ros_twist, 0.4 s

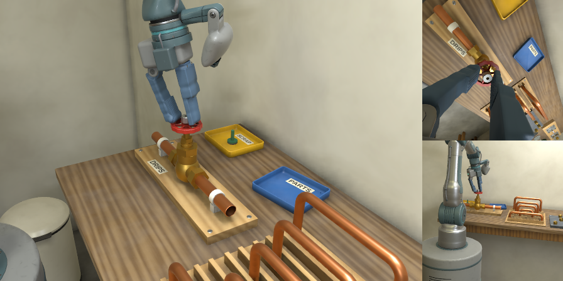R 469 -52 157, 15 -18 -97, 59 -77 23, 26. Camera 164 -661 458, 44 77 -46, 87 -49 0

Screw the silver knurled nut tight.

twist: {linear: {x: 0.011, y: 0.013, z: 0.005}, angular: {x: 0.02, y: -0.02, z: 1.69}}
gripper: {position: 0.026}
